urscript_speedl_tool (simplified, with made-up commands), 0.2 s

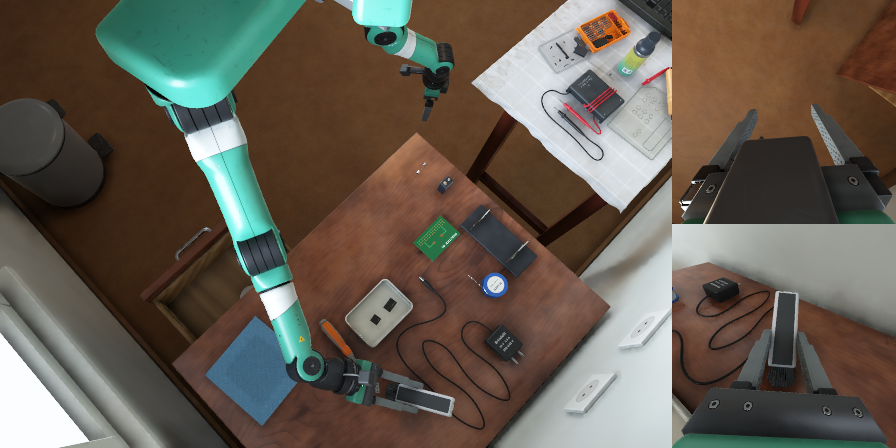R 154 1256 -12, 88 40 -24, -26 0 -97, 37. L 259 1572 802, 0 100 0, -16 0 -99, 80. Base. Camera 2016, 0 96 27, 100 0 0

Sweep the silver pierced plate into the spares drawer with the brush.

right: speedl(in_tool([-0.041, -0.003, -0.088, 0.00, 0.00, 0.00]), a=5)
right: rq_move(167)
left: speedl(in_tool([0.000, 0.000, 0.000, 0.00, 0.00, 0.00]), a=5)
left: rq_move(0)
set_base([0.000, 0.000, 0.00])
